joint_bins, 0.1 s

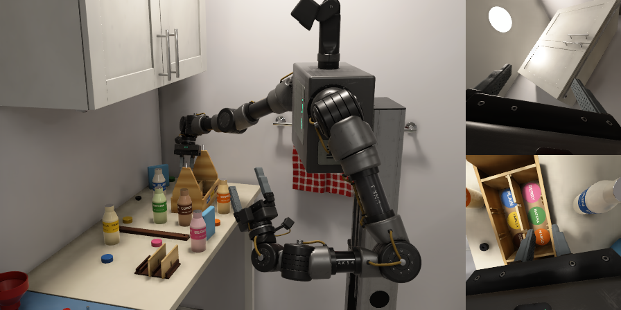R joints 52 32 39 27 23 -96 33, 537 -639 126, 7 32 -94, 98 -21 0, 30. L joints -25 22 9 121 -31 63 112, 303 238 380, 26 -59 77, 56 -55 -62, 110. Torso joints 936. Base. Camera 343 1518 824, -1 -96 -28, -100 1 -1

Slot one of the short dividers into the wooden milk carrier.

128 128 128 128 128 128 128 71 128 128 128 128 128 128 128 255 128 128 128 129
